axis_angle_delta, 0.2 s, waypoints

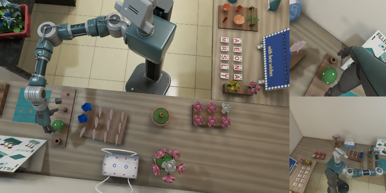R 647 -250 192, -2 1 -100, 92 39 -1, 96, tips 15 -13 123, 24 106 124, 6 106 125, -10 40 66, -21 39 60. Base. Camera 495 241 1238, -19 -11 -97, -49 87 0

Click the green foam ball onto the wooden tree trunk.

position: 2.0 -3.1 -2.1; rotation: -0.25 -0.12 -0.96 2.6; thumb: 0.1 0.1 0.0; index: 0.0 0.1 0.0; middle: 0.0 0.0 0.0; ring: 0.0 0.0 0.0; little: 0.0 0.0 0.0
